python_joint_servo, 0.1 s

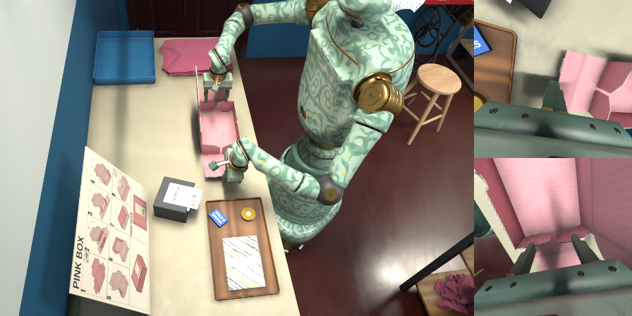R joints 69 39 -76 104 103 -110 15, 459 -173 72, 1 0 -100, 99 -12 1, 71. L joints 39 32 -36 99 85 -110 68, 501 191 42, 16 -22 -96, -11 -97 21, 0. Torso joints 325. Base. Camera 745 896 1123, -22 -57 -79, -97 24 10
right.servo_j([1.212, 0.679, -1.334, 1.811, 1.800, -1.920, 0.254])
right.gripper.move(0.071)
left.servo_j([0.683, 0.555, -0.633, 1.735, 1.475, -1.926, 1.193])
left.gripper.move(0.000)
torso.move(0.325)
base.move(0.000, 0.000, 0.000)

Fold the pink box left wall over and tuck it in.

right.servo_j([1.189, 0.675, -1.335, 1.792, 1.776, -1.900, 0.234])
right.gripper.move(0.072)
left.servo_j([0.637, 0.573, -0.544, 1.719, 1.573, -1.815, 1.075])
torso.move(0.324)
